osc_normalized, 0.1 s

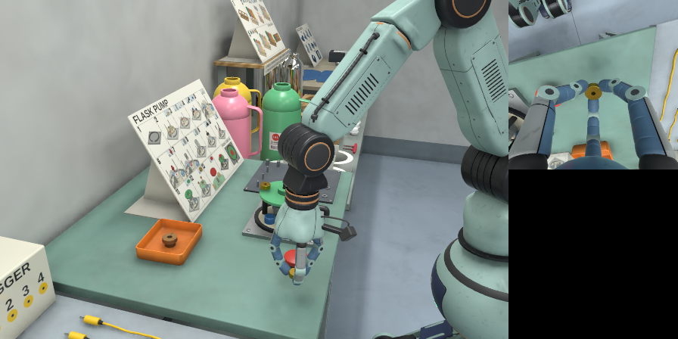R 331 247 53, 1 0 -100, 68 73 1, 20, tips 0 -17 146, 15 9 147, -16 10 146. Base. Camera 222 915 568, 26 -87 -41, -96 -29 1

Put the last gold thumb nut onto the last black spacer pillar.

[0.019, -0.113, 0.058, -0.005, -0.004, 0.183, 0.92, 0.000, 0.000, 0.000, 0.000, 0.000, 0.000, 0.000, 0.000, 0.000, 0.000, 0.000, 0.000]
